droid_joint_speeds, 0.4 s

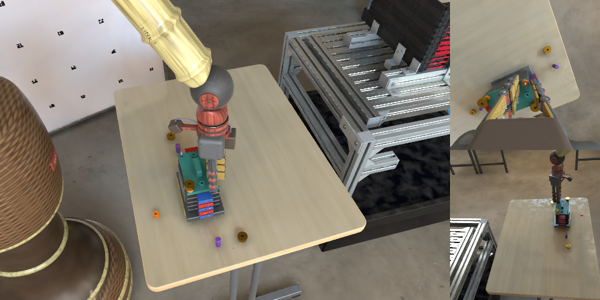R joints 17 28 36 82 1 34 0, 602 -173 830, 1 0 -100, -31 -95 0, 29. Torso joints 238. Camera 512 -713 1538, 14 66 -74, 98 -20 1

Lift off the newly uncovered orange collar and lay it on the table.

[0.00, 0.00, 0.00, 0.00, 0.00, 0.00, -0.02, 0.92, 0.000]
